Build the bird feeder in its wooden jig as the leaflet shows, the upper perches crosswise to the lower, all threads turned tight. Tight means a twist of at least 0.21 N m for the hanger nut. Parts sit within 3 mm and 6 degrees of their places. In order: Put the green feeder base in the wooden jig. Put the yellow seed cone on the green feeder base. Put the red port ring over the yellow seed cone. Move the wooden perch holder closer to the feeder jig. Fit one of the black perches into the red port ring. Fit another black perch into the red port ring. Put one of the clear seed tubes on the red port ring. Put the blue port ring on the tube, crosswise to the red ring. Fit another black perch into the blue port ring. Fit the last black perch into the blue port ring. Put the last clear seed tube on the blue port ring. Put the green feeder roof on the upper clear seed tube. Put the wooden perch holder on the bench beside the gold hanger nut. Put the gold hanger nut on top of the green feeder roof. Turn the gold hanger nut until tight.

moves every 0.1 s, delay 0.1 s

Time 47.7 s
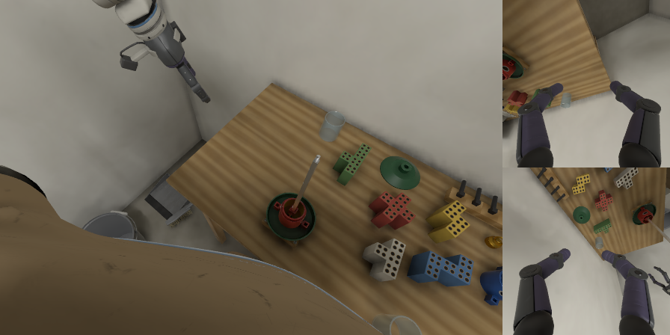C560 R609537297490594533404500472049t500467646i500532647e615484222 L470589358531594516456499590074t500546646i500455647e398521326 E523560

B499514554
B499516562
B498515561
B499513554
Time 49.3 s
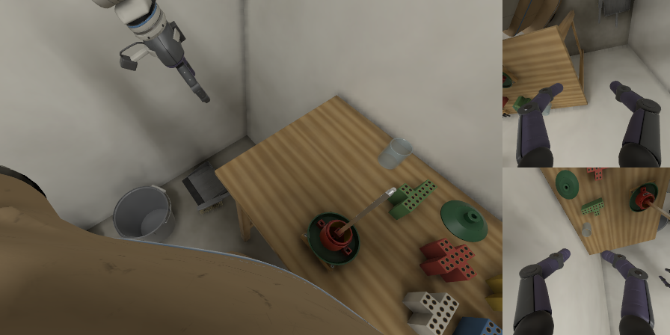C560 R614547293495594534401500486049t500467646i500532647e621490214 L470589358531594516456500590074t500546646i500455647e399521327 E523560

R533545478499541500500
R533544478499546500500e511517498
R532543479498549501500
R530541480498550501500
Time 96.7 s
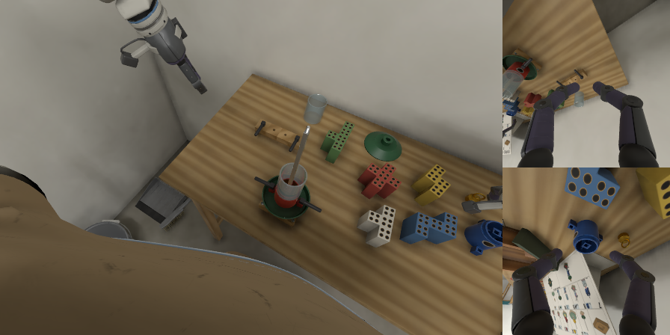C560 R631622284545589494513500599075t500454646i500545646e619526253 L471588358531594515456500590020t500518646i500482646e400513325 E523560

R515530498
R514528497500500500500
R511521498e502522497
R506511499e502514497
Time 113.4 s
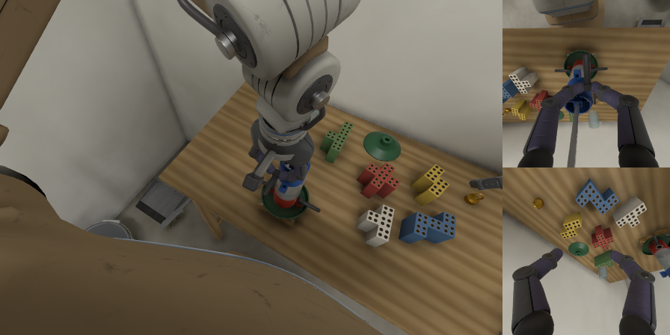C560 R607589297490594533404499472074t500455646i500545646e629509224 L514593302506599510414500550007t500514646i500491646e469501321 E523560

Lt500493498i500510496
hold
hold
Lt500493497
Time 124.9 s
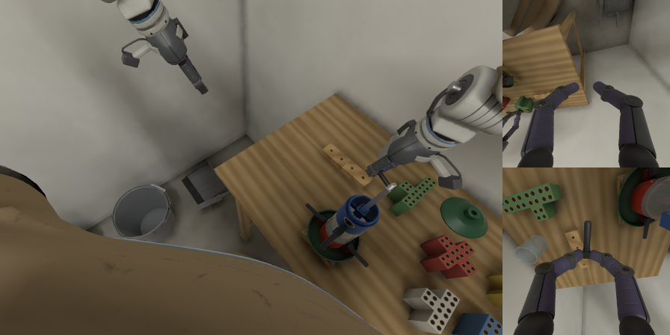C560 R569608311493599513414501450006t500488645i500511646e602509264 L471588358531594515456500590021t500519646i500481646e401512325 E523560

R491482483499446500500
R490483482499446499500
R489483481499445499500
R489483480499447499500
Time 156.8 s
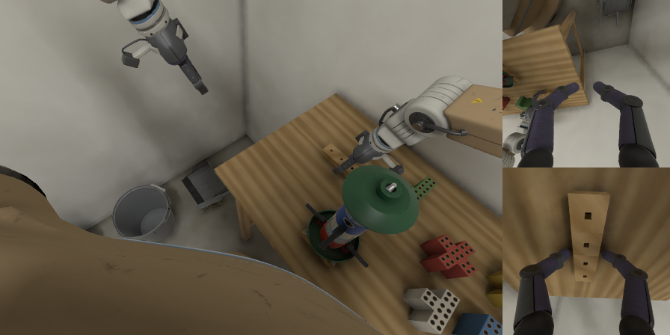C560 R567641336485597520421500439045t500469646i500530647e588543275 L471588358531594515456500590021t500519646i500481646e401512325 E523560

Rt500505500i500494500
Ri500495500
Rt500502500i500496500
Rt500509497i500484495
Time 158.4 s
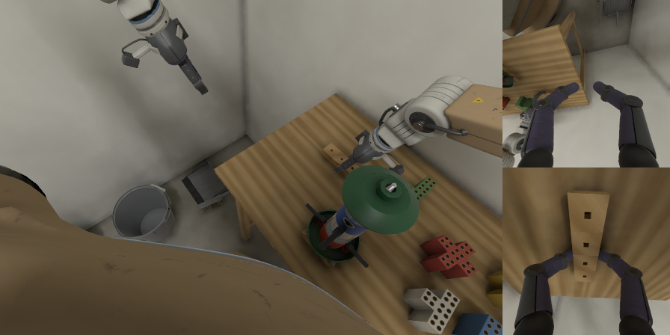C560 R567639336485597520421501439032t500475645i500523646e589540275 L471588358531594515456500590021t500519646i500481646e401512325 E523560

R501460498499503500500
R502452496499509500500
R504445495500515500500
R509443491500520500500
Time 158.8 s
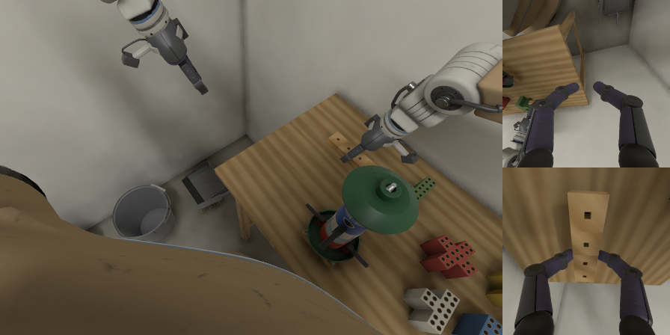C560 R567622335487597521416501446032t500475645i500523646e594527273 L471588358531594515456500590021t500519646i500481646e401512325 E523560

R513445488499523501500
R519447484499526501500
R525451480499527500500e516469482
R531458475500529500500
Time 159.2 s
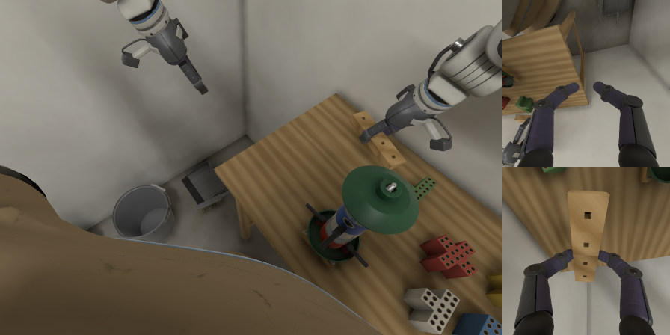C560 R573600331494597524403500477032t500475645i500523646e602514266 L471588358531594515456500590021t500519646i500481646e401512325 E523560

R536465471500531500500
R541472468499534500500e520479475
R544480467499535500500e516477474
R545487465499536500500e515482475
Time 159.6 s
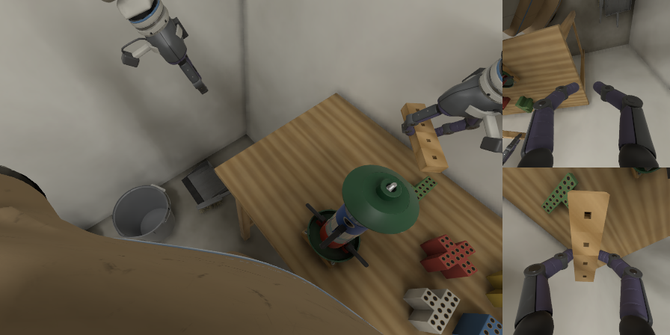C560 R588587319505597524402500521032t500475645i500523646e610505255 L471588358531594515456500590021t500519646i500481646e401512325 E523560

R546493464499537500500e515487475
R545499465499537500500e514492478
R546503465499538500500e515499480
R546507465500538500500e514501481
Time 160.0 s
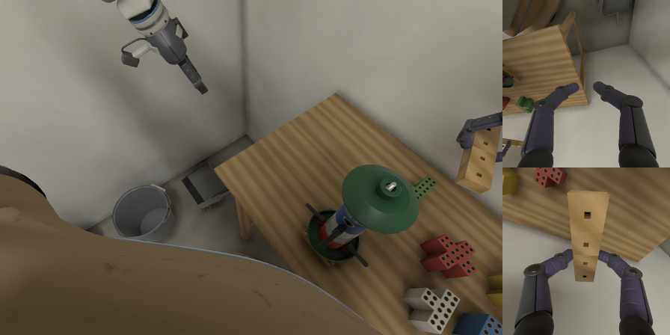C560 R607585305517597518426500568032t500475645i500523646e617501244 L471588358531594515456500590021t500519646i500481646e401512325 E523560

R545510465500537500500e512502483
R545512466500537500500e512506485
R544515466499538500500e513512488
R544519467499537500500e513516490
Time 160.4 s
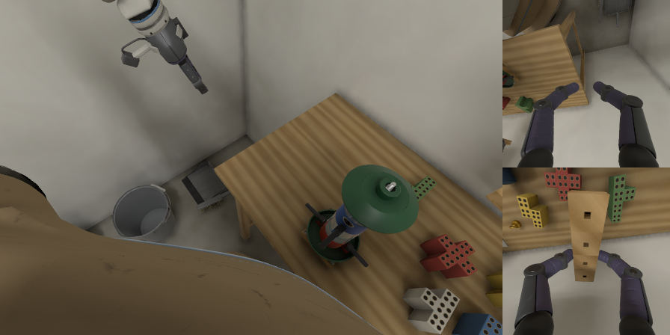C560 R626590291523597507471500596032t500475645i500523646e623504237 L471588358531594515456500590021t500519646i500481646e401512325 E523560

R542520468500535499500e512517491
R542523469500534499500e512519490
R541525468500533499500e511521492
R540527470500531500500
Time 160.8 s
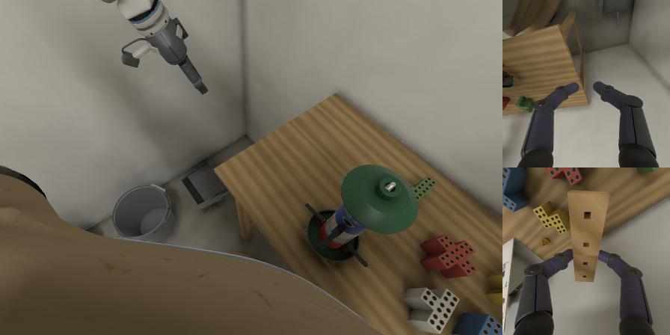C560 R643599278523597495521500598032t500475645i500523646e628511232 L471588358531594515456500590021t500519646i500481646e401512326 E523560

R538530471500530500500
R536533473500527499500
R534536473500526499500
R530539477501523499500
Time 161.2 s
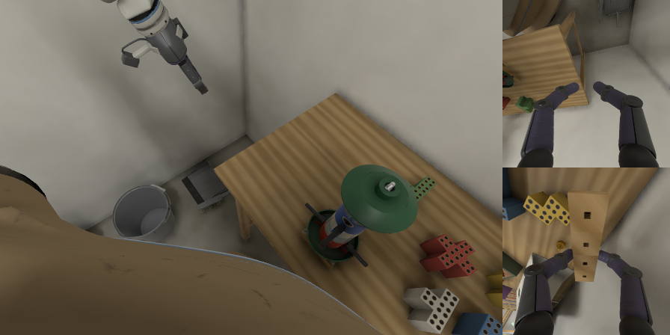C560 R659613265519597485559501581032t500475645i500523646e631522231 L471588358531594515456500590021t500519646i500481646e401512326 E523560

R525542481501520499500e500537509
R516542488500514499500e496541512
R506538494500508500500
R500531498
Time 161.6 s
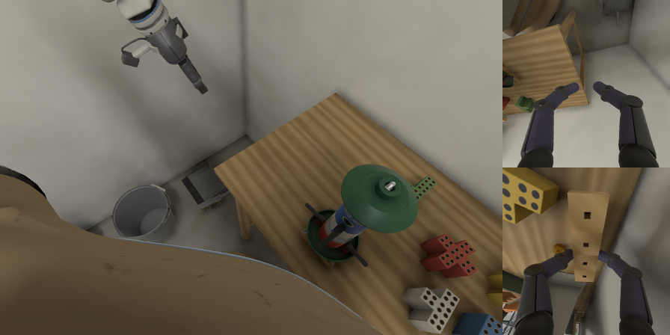C560 R668631259515597481578501563032t500475645i500523646e630537235 L471588358531594515456500590021t500519646i500481646e401512326 E523560

R498524500501501499500
R498516500
R498508500
R499503499
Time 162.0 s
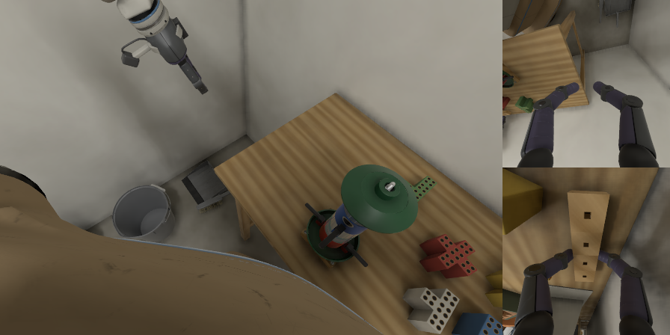C560 R668640258515597481579500561032t500475645i500523646e629542237 L471588358530594515456500590021t500519646i500481646e401512325 E523560

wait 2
Rt500510497i500485495
Rt500499500i500499500
Rt500498500i500502500
Rt500496500i500504500
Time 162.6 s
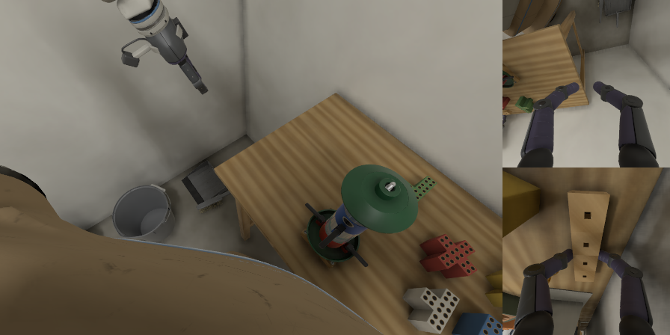C560 R668641258515597481579500561035t500473645i500525646e629543237 L471588358531594515456500590021t500519646i500481646e401512326 E523560

Rt500494500i500507500
Rt500494500i500507500
Rt500498500i500505500
Rt500500501
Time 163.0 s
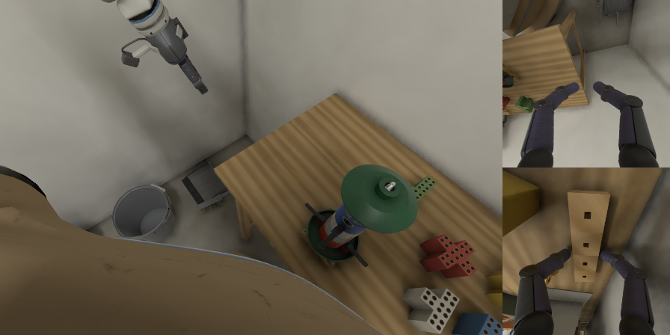C560 R668641258515597481579500561048t500467645i500531646e629543237 L471588358530594515456500590021t500519646i500481646e401512326 E523560

R498494500
R497486502
R496477502t500502500i500497500
R494470502501501501500t500510497i500485497
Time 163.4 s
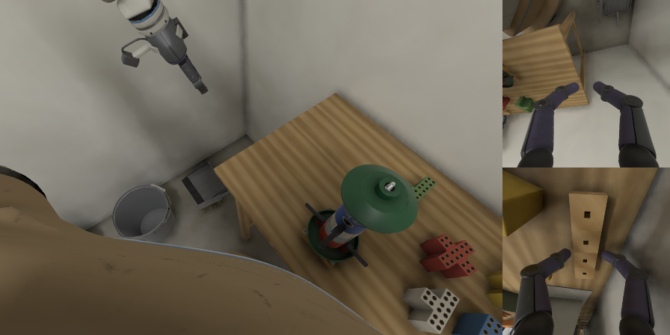C560 R667637259515597481579500562047t500468646i500532646e630539235 L471588358530594515456500590021t500519646i500481646e401512325 E523560

R494468493503507502500t500504499i500495500
R493470480506517504500t500512497i500485496
R493476465510526506500t500496502i500506502
R493482453513532507500
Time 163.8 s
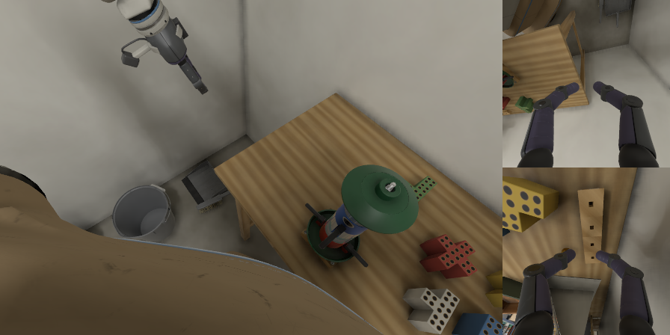C560 R665625253507599487590499544026t500477644i500520644e635533221 L471588358531594515456500590021t500519646i500481646e401512325 E523560

R494491453513531506500t500493502
R495500466509521503500
R497504481504511501500i500501500
hold
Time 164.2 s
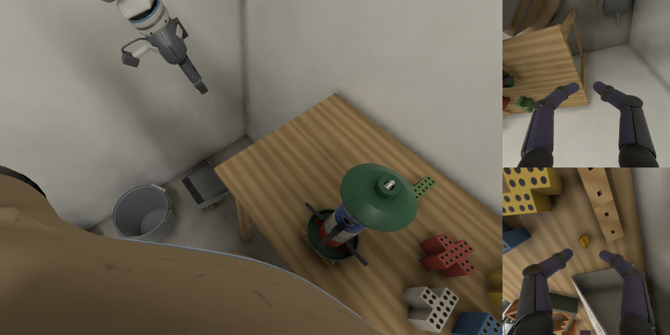C560 R663624239500600500599500513042t500471646i500529647e635533199 L471588358530594515456500590021t500519646i500481646e401512326 E523560

hold
hold
hold
hold
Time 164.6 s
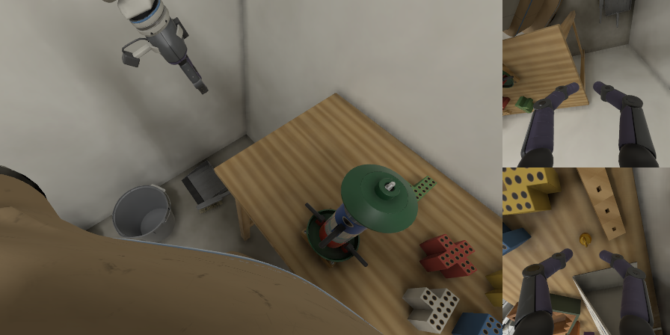C560 R663625239500600499599500512042t500471646i500529647e635534198 L471588358530594515456500590021t500519646i500481646e401512326 E523560

R498498499
hold
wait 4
R498499501
hold
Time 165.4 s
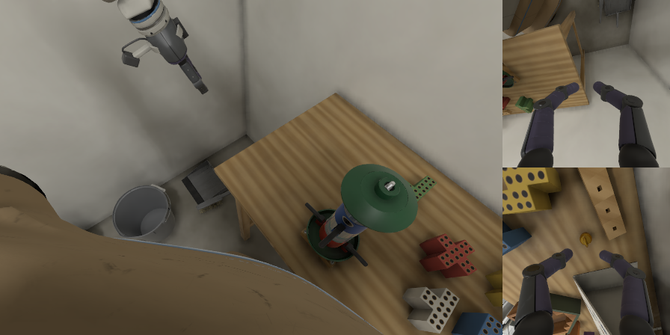C560 R663625239500600499599500513042t500471646i500529647e635534199 L471588358530594515456500590021t500519646i500481646e401512326 E523560

hold
hold
R498507499
R498517500501500500500
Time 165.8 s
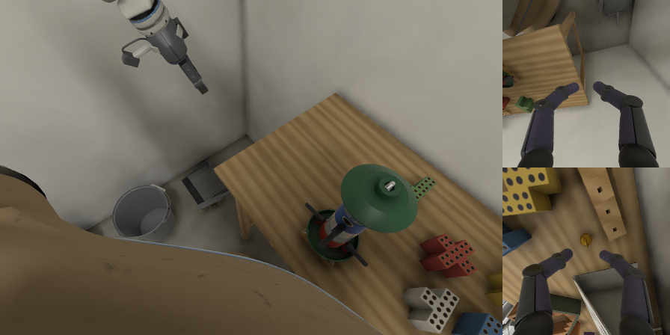C560 R662626239500600499599500513042t500471646i500529647e635534199 L471588358530594515456500590021t500519646i500481646e401512326 E523560

R498528500e502506511
R499532500e501508514
R499530500e500508514
R498523500e500508512
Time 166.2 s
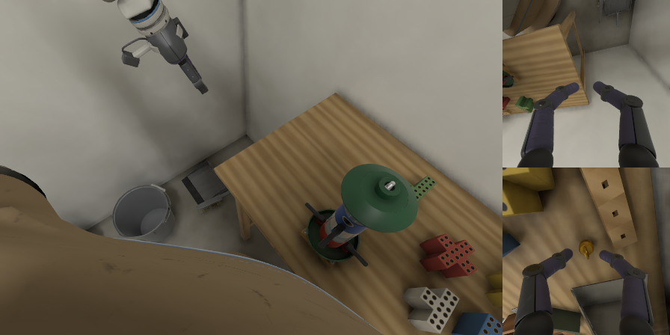C560 R662638239500600500599500513042t500471646i500529647e635537203 L471588358530594515456500590021t500519646i500481646e401512326 E523560

R498512500e500507507
Re500503503
hold
Rt500506500i500494500
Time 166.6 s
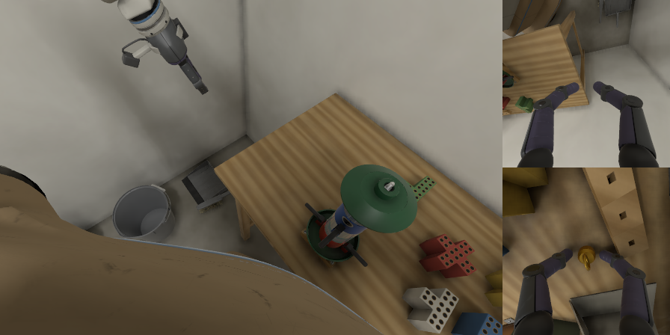C560 R662642239500600500599500513041t500471646i500529647e635538205 L471588358530594515456500590021t500519646i500481646e401512326 E523560

Rt500513500i500488500
Ri500488500
Rt500505498i500493498
Rt500510496i500485494
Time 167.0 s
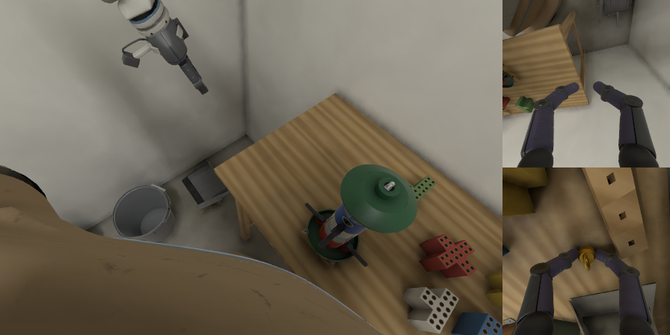C560 R662642239500600500599500513023t500481646i500520647e635538205 L471588358530594515456500590021t500519646i500481646e401512326 E523560

Rt500516493i500476489
Rt500517493i500476490
hold
Ri500476490
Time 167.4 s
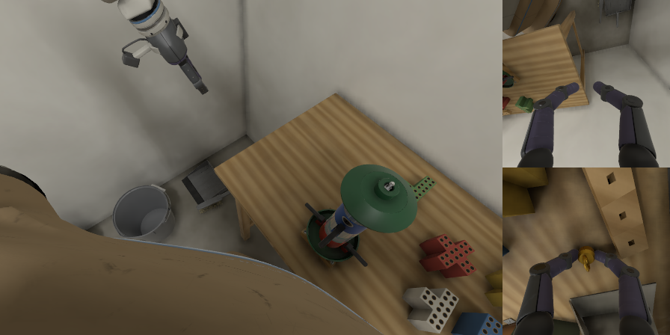C560 R662642239500600500599500513020t500482645i500518646e635538205 L471588358530594515456500590021t500519646i500481646e401512326 E523560

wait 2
R499489499
R499480499
R498473502500498500500
R496471506500493500500
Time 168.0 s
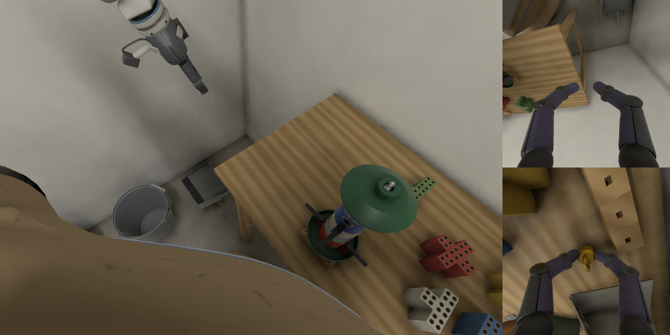C560 R662638239500600500599500513020t500482645i500518646e635536202 L471588358530594515456500590021t500519646i500481646e401512326 E523560

R491468516500480500500
R484465524500466500500
R475462530500452500500
R470461530500444500500
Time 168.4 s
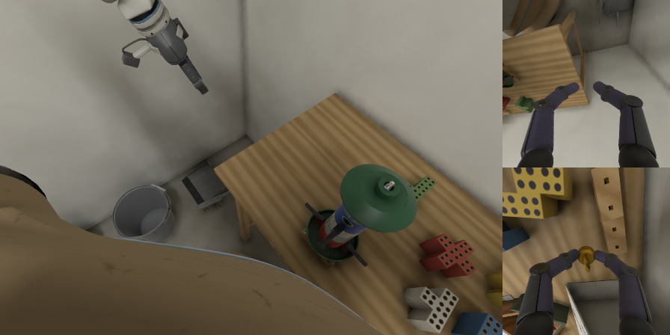C560 R658625247500600501589500546020t500482645i500518646e635532203 L471588358530594515456500590021t500519646i500481646e401512326 E523560

R468464526499440500500e499482518
R468467523499439500500e499481517
R469470520500440500500e497478518
R469471519500439500500e496479519
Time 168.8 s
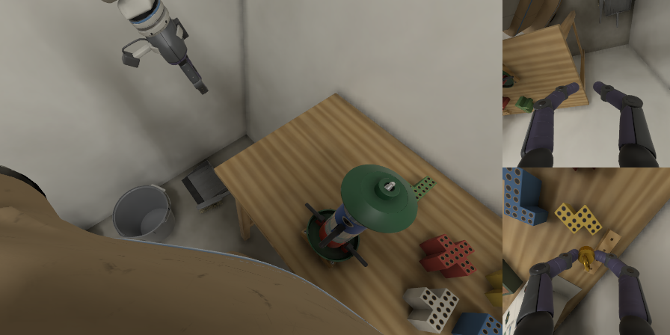C560 R646611258500600500524499597020t500482645i500518646e635524209 L471588358530594515456500590021t500519646i500481646e401512326 E523560

R470474517499440500500e496479517
R469475516499439501500e494477519
R469476515499439501500e493477519
R469476514500438500500e492479518
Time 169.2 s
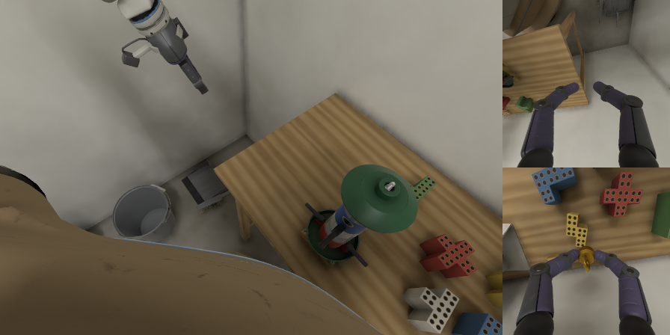C560 R634600265500600500442500581020t500482645i500518646e633515215 L471588358530594515456500590021t500519646i500481646e401512326 E523560

R470478513500440500500
R470478513500439500500e489478519
R470479512499439501500e487475519
R470479511499439500500e486476518
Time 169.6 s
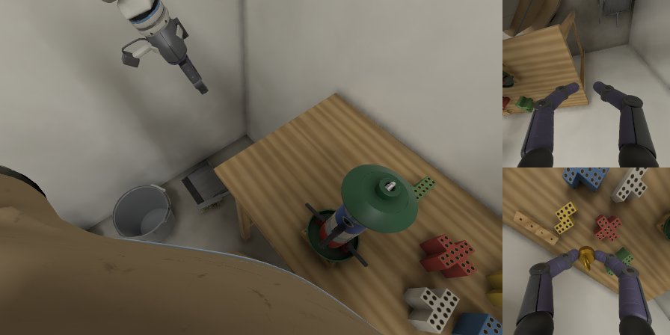C560 R622592271501600500400501508020t500482645i500518646e629506222 L471588358530594515456500590021t500519646i500481646e401512326 E523560

R470480511499440500500e486480517
R470480511500439500500e485481517
R470480510500440501500e485482516
R469480510500439500500e484482516
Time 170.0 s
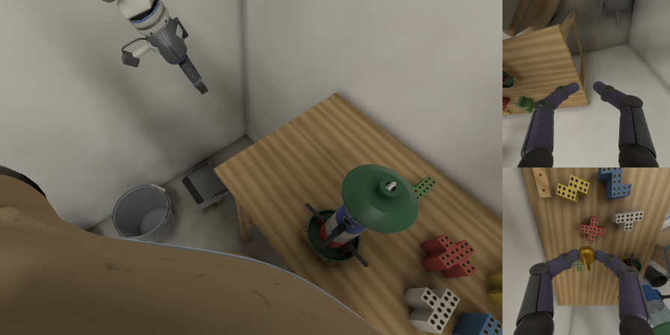C560 R610584276501600500429501429020t500482645i500518646e624498228 L471588358531594515456500590021t500519646i500481646e401512326 E523560

R468481510500439500500e482482516
R467481510499439500500e480482516
R466480509499439500500e479483515
R466480509500439500500e479483513
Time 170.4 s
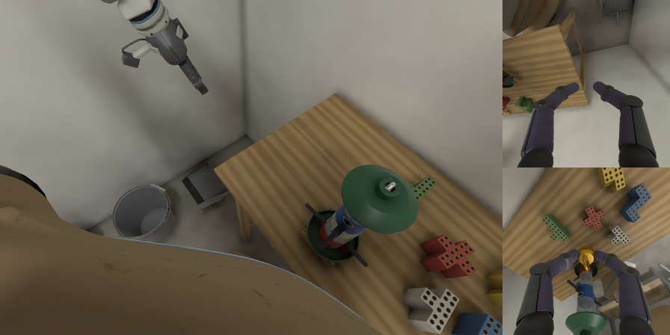C560 R596576281502600500509500400020t500482645i500518646e616490234 L471588358530594515456500590021t500519646i500481646e401512326 E523560

R465481508500440501500e478483512
R463481508500439501500e478486514
R461482507500440500500
R458482507500439500500
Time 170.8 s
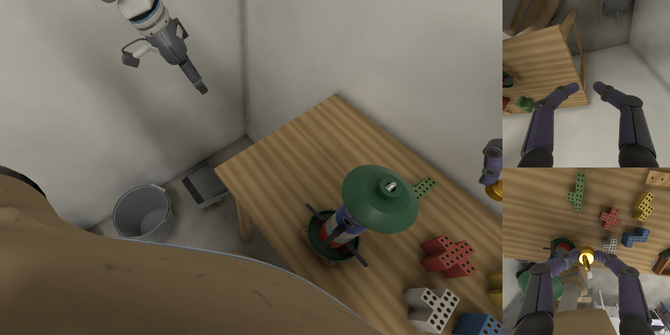C560 R582569285501600501581499442020t500482645i500518646e607483239 L471588358531594515456500590021t500519646i500481646e401512326 E523560

R454482505500439500500
R451483503500440501500
R449487499500444501500
R449491495500449501500e467489509
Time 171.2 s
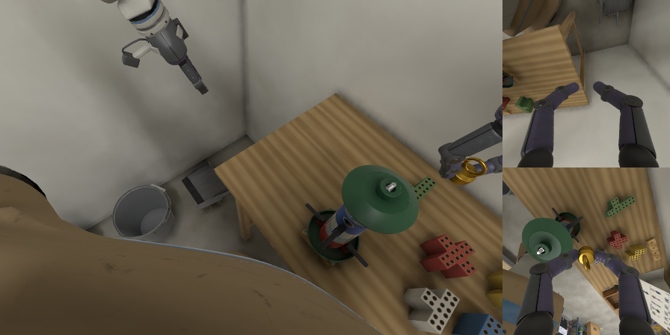C560 R562562288501600502597499523020t500482645i500518646e594478244 L471588358531594515456500590021t500519646i500481646e401512325 E523560

R460497491500462500500
R476501490500478500500
R489502492500490501500
hold
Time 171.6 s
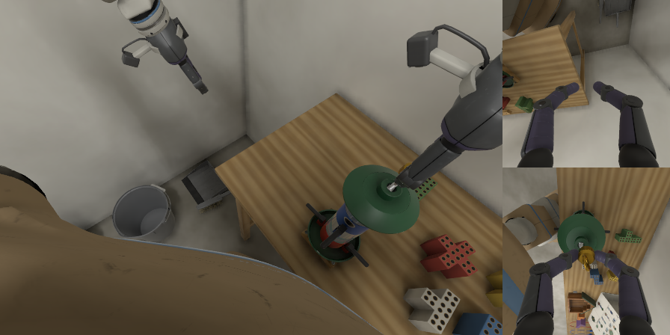C560 R548562285501600502576498565020t500482645i500518646e588475245 L471588358531594515456500590021t500519646i500481646e402512326 E523560

R501499498500500501500
hold
hold
R500499499500500500500
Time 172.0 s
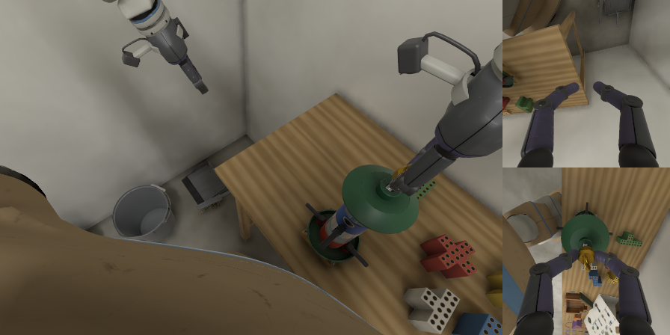C560 R547562285499600502576499566020t500482645i500518646e588475245 L471588358531594515456500590021t500519646i500481646e401512326 E523560

hold
R501499498
hold
hold
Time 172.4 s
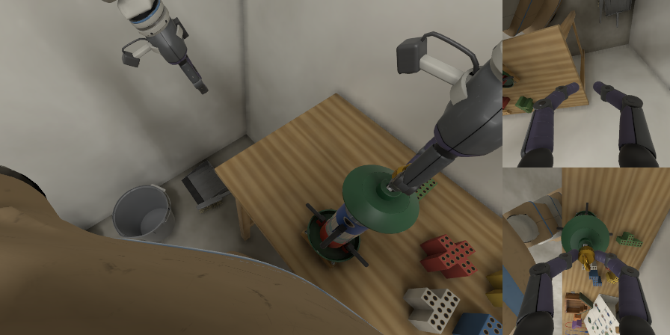C560 R547562285500600501575499566020t500482645i500518646e588476245 L471588358531594515456500590021t500519646i500481646e402512326 E523560

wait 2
R501499498
R502499497
hold
R501499498
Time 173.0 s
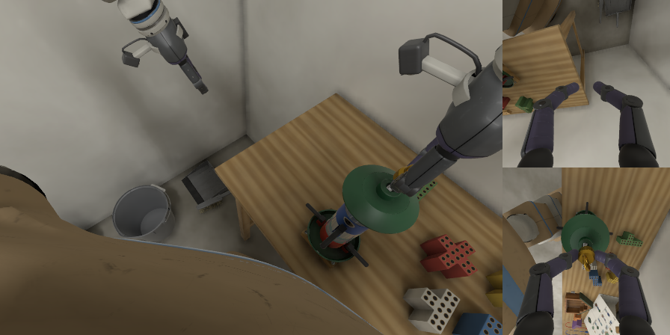C560 R548562285500600502576499566020t500482645i500518646e588476245 L471588358531594515456500590021t500519646i500481646e401512326 E523560

hold
hold
R498503500499500499500
R497507500
R497509500499500499500
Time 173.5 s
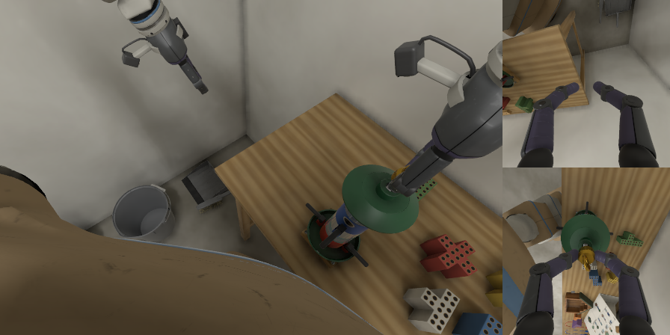C560 R547564285500600500576499566020t500482645i500518646e586476247 L471588358531594515456500590021t500519646i500481646e401512326 E523560

R499508499
R500506498
R501504498500503501500
R501502499500516500500
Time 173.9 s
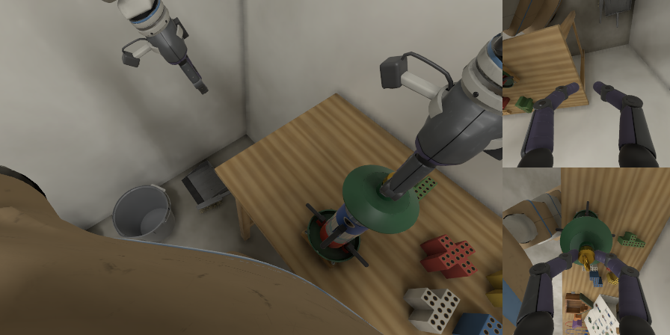C560 R547567285501600500576500565020t500482645i500518646e586478249 L471588358531594515456500590021t500519646i500481646e402512325 E523560

R502500499500533500500
R502500499500548500500
R503500499501557500500
R503500499501560500500
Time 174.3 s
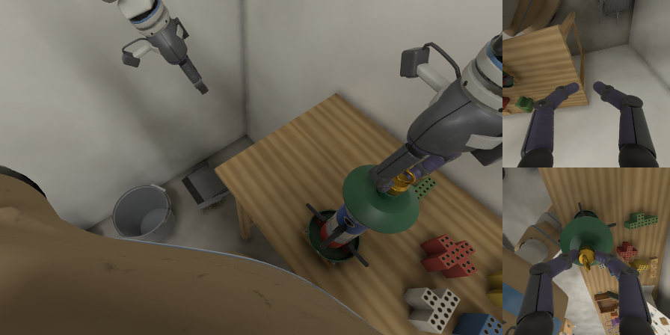C560 R547567286500600500599500510020t500482645i500518646e588480251 L471588358531594515456500590021t500519646i500481646e402512326 E523560

R503500498500561500500e504506505
R503500498500561500500
R503500498500562500500
R503500497500563500500
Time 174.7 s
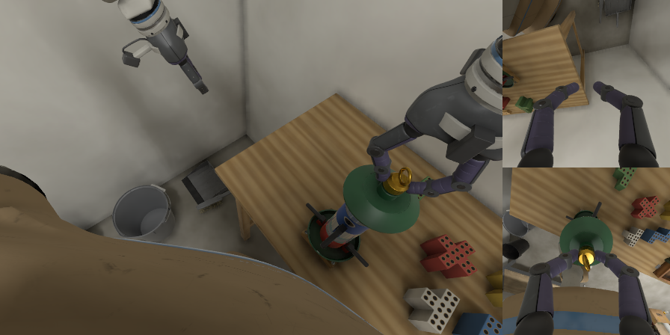C560 R548567286500600499574500432020t500482645i500518646e591482252 L471588358531594515456500590021t500519646i500481646e402512326 E523560

R503500497500562500500
R502500496500560500500e503505504
R501500496500561500500e501502501
R501500496500562499500e498498498
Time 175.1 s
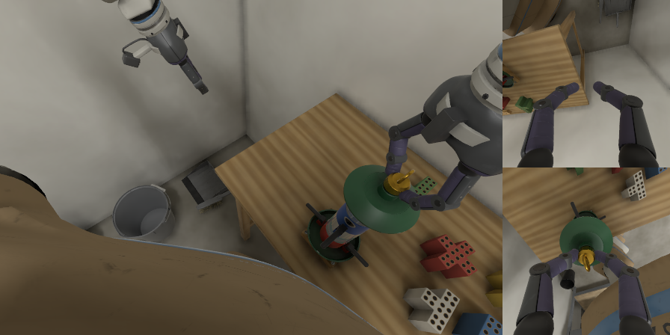C560 R548567285499600500496500400020t500482645i500518646e593484253 L471588358531594515456500590021t500519646i500481646e402512326 E523560

R501500496500561499500e499500500
R501500496500560500500e501503503
R500500496501561500500e501503503
R500500497500563500500e498499500
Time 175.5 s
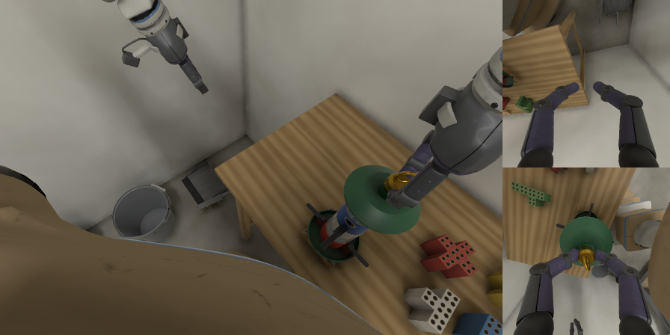C560 R548567284500600500422500438020t500482645i500518646e593484253 L471588358531594515456500590021t500519646i500481646e402512326 E523560

R499500497500562500500
R499500497500562500500
R499500498500560500500e498500502
R499500498500561500500e495496499
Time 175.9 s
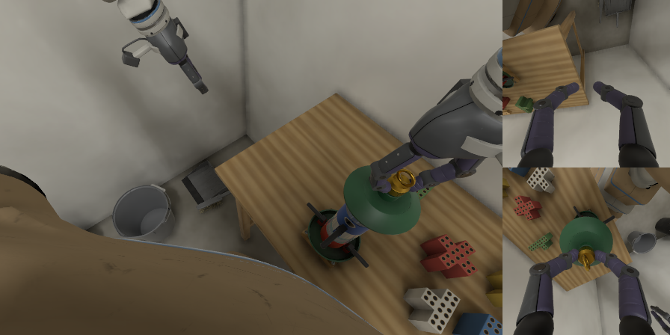C560 R547567284500600500402500518020t500482645i500518646e592484254 L471588358531594515456500590021t500519646i500481646e402512325 E523560

R499500498501562500500
R499500498501560500500
R499500499500559500500e499506506
R499500500500554500500e497501503
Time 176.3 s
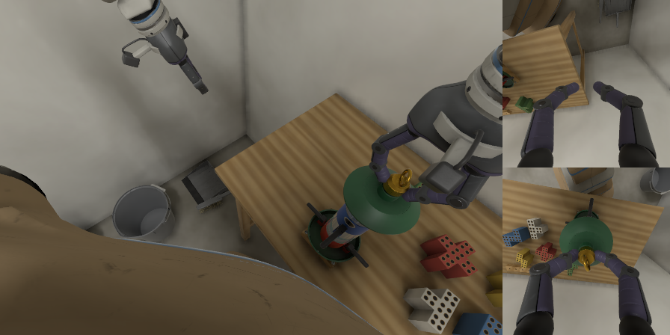C560 R547567284501600501450500586020t500482645i500518646e592485254 L471588358531594515456500590021t500519646i500481646e402512325 E523560

R500500499500544500500t500512496i500481493e496496499
R500500498500527500500t500504499i500493498
Rt500499500i500501500
Rt500497500i500503500
